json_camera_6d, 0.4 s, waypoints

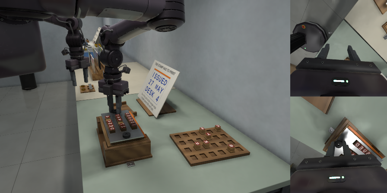R -120 53 846, 2 93 36, 89 15 -44, 25. L -329 -75 1081, 2 93 35, 60 -29 75, 60. Base. Camera 1203, -1 -93 -36
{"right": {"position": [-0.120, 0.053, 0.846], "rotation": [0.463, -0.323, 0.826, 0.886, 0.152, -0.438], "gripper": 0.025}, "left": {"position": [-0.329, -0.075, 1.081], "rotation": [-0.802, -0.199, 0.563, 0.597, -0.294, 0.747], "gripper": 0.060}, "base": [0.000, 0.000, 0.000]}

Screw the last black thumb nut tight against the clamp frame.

{"right": {"position": [-0.119, 0.053, 0.846], "rotation": [0.463, -0.322, 0.826, 0.886, 0.152, -0.438], "gripper": 0.035}, "left": {"position": [-0.329, -0.075, 1.081], "rotation": [-0.802, -0.200, 0.562, 0.596, -0.294, 0.747], "gripper": 0.060}, "base": [0.000, 0.000, 0.000]}
